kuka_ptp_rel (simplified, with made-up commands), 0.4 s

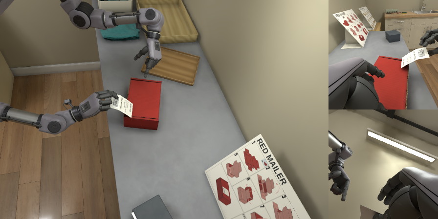R joints -18 10 97 145 -40 -124, 433 -115 169, 77 55 -33, 36 6 93, 26, tips 15 25 125, 22 66 126, 5 66 125, -11 40 66, -27 38 59. L joints 29 -3 78 41 -101 -29, 520 101 165, -44 -26 -86, -61 79 7, 71, tips 15 12 123, 26 -104 125, 5 -44 74, -11 -40 66, -27 -38 60. Torso joints 678. Base. Camera 611 -737 986, 4 60 -80, 99 10 12

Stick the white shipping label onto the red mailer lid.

R: PTP_REL {A1 5.95, A2 -7.54, A3 -2.55, A4 -10.72, A5 2.94, A6 2.75}
R: GRIP(25.4)
L: PTP_REL {A1 5.31, A2 -3.36, A3 -11.54, A4 -8.19, A5 7.53, A6 -5.03}
L: GRIP(71.4)
